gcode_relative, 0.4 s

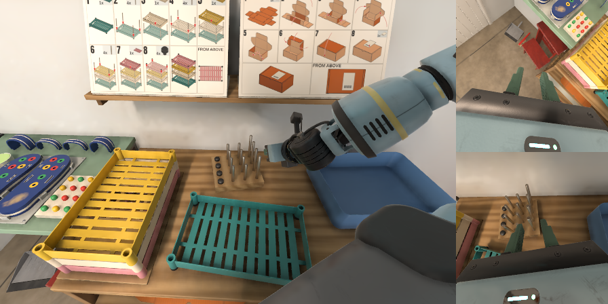R 521 -385 228, 75 -18 -64, -23 -97 0, 35. L 368 494 328, 61 5 -79, 8 -100 0, 35. Base. Head -27 40. Camera 164 -38 623, 68 -35 -64, -45 -89 0

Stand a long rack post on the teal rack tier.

T1 G91 G1 X8.0 Y10.8 Z-52.7 A-0.8 B-3.4 C1.4 S27.8
